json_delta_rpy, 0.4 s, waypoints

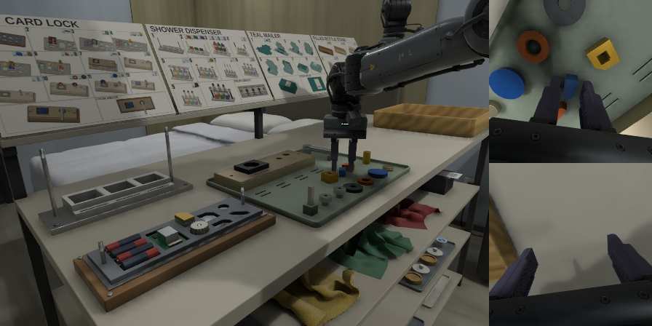R 428 -345 221, 0 0 -100, 0 100 0, 94. L 337 99 30, 0 0 -100, 87 50 0, 28. Base. Camera -42 778 271, 70 -65 -29, -69 -73 -3

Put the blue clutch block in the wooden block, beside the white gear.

{"right": {"position": {"x": 0.1, "y": -0.1, "z": 0.1}}, "left": {"position": {"x": 0.0, "y": 0.0, "z": -6.0}, "rotation": {"roll": -0.1, "pitch": 0.1, "yaw": 0.0}}, "base": {"forward": -0.1, "left": 0.0, "turn_left": 0.0}}
